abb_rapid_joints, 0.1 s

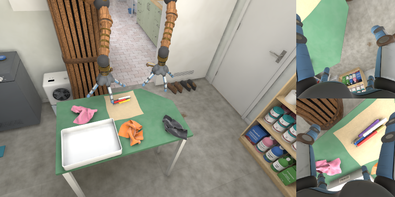R joints -94 72 131 96 -62 -54 -28, 400 120 946, 0 1 -100, 99 17 0, 195, tips 0 -110 179, 144 0 159, 0 109 179, -143 0 160. L joints 88 79 -137 104 62 -49 42, 405 549 969, 0 0 -100, -98 -17 0, 195, tips 0 110 179, 146 0 158, 0 -109 179, -146 0 158. Torso joints 676. Base. Camera 1378 15 1860, -64 30 -70, 34 94 9
T_ROB_R: MoveAbsJ [-94.4,72.0,131.2,96.1,-61.7,-53.8,-27.9], vmax, fine, tool0;
T_ROB_R: g_MoveTo 195.4;
T_ROB_R: Set_thumb [0.0,-109.6,179.0];
T_ROB_R: Set_index [144.1,0.0,159.4];
T_ROB_R: Set_middle [-0.1,109.2,179.0];
T_ROB_R: Set_ring [-143.5,0.1,159.9];
T_ROB_L: MoveAbsJ [87.5,79.0,-136.9,103.9,61.7,-49.3,41.9], vmax, fine, tool0;
T_ROB_L: g_MoveTo 195.4;
T_ROB_L: Set_thumb [0.0,109.7,178.9];
T_ROB_L: Set_index [145.5,-0.1,157.9];
T_ROB_L: Set_middle [-0.2,-109.4,178.7];
T_ROB_L: Set_ring [-145.7,0.1,157.6];
Set_torso [675.5];
Set_base [0.0,0.0,0.0];

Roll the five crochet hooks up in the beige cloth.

T_ROB_R: MoveAbsJ [-94.5,71.9,131.2,96.1,-61.6,-53.9,-28.3], vmax, fine, tool0;
T_ROB_R: Set_thumb [0.0,-106.4,178.8];
T_ROB_R: Set_index [146.3,0.0,157.8];
T_ROB_R: Set_middle [-0.1,108.6,178.9];
T_ROB_R: Set_ring [-146.4,0.1,157.1];
T_ROB_L: MoveAbsJ [87.5,79.0,-137.0,104.0,61.7,-49.2,41.6], vmax, fine, tool0;
T_ROB_L: Set_thumb [0.0,108.2,178.9];
T_ROB_L: Set_index [145.2,-0.1,157.7];
T_ROB_L: Set_middle [-0.2,-108.2,178.6];
T_ROB_L: Set_ring [-146.5,0.1,157.6];
